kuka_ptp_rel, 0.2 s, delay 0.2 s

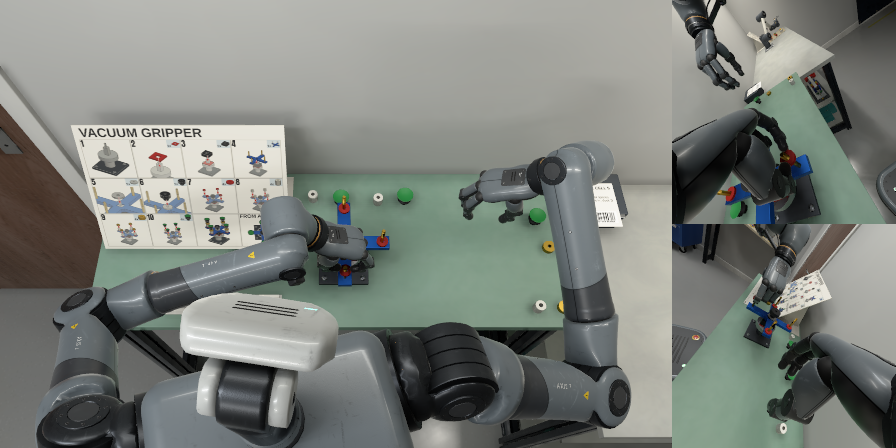R joints -21 52 40 120 97 -98 -52, 359 -453 213, 0 -1 -100, 50 87 0, 46, tips 17 15 123, 26 78 125, 6 78 125, -13 40 66. L joints 49 22 -67 117 57 -67 -1, 347 -170 144, -3 0 -100, 8 100 0, 7, tips 17 -29 108, 25 -60 110, 6 -44 63, -14 -43 56. Torso joints 749. Camera -39 -46 1141, 43 -12 -89, -25 -97 0

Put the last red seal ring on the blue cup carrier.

R: GRIP(46.1)
L: PTP_REL {A1 -0.55, A2 -0.12, A3 -0.76, A4 -0.83, A5 -0.62, A6 0.92, A7 -0.52}
L: GRIP(0.0)
L: SET_thumb({thumb_x -0.4, thumb_y 1.9, thumb_z 0.9})
L: SET_index({index_x -0.1, index_y -1.4, index_z -0.4})
